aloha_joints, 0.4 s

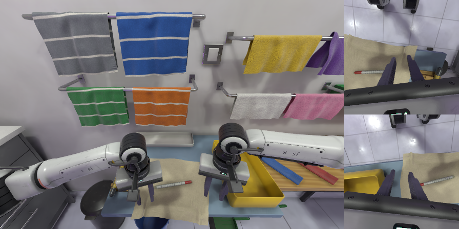R joints 83 41 -92 115 -97 86 -90, 396 -146 98, 0 0 -100, 27 96 0, 40. L joints 63 30 -74 110 -111 99 -90, 394 96 68, 0 0 -100, -25 97 0, 34. Torso joints 381. Base. Head 0 32. Camera 160 0 572, 85 0 -53, 0 -100 0
[1.099, 0.524, -1.290, 1.928, -1.945, 1.731, -1.570, 0.27, 1.456, 0.717, -1.602, 2.006, -1.694, 1.506, -1.576, 0.31, 0.381, 0.000, 0.000, 0.000, -0.001, 0.557]

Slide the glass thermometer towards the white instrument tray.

[1.112, 0.452, -1.258, 1.836, -1.948, 1.762, -1.331, 0.27, 1.495, 0.757, -1.555, 1.933, -1.636, 1.552, -1.422, 0.31, 0.381, 0.000, 0.000, 0.000, -0.001, 0.557]
